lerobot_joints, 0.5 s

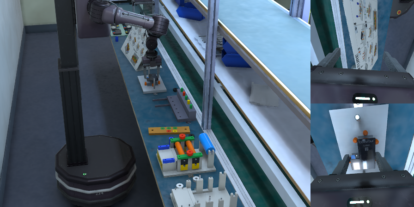R joints 79 18 -113 100 -66 -15 81, 368 -41 62, 0 0 -100, 100 0 0, 66. L joints 149 69 -144 120 -84 17 -142, 391 348 316, 0 0 -100, -100 9 0, 110. Torso joints 777. Base. Camera -97 -2500 1238, 17 86 -48, 98 -19 0
{"right_j1.pos": 78.9, "right_j2.pos": 18.4, "right_j3.pos": -113.1, "right_j4.pos": 100.3, "right_j5.pos": -65.6, "right_j6.pos": -15.0, "right_j7.pos": 80.6, "right_grip.pos": 60, "left_j1.pos": 149.3, "left_j2.pos": 69.1, "left_j3.pos": -143.8, "left_j4.pos": 120.2, "left_j5.pos": -84.0, "left_j6.pos": 17.1, "left_j7.pos": -142.2, "left_grip.pos": 100, "t1.pos": 777.1, "forward.pos": 0.0, "left.pos": 0.0, "turn_left.pos": 0.0}

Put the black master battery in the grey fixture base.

{"right_j1.pos": 77.7, "right_j2.pos": 18.0, "right_j3.pos": -113.7, "right_j4.pos": 98.8, "right_j5.pos": -64.5, "right_j6.pos": -15.7, "right_j7.pos": 79.9, "right_grip.pos": 58, "left_j1.pos": 149.3, "left_j2.pos": 69.1, "left_j3.pos": -143.8, "left_j4.pos": 120.1, "left_j5.pos": -84.0, "left_j6.pos": 17.1, "left_j7.pos": -142.3, "left_grip.pos": 100, "t1.pos": 777.1, "forward.pos": 0.0, "left.pos": 0.0, "turn_left.pos": 0.0}
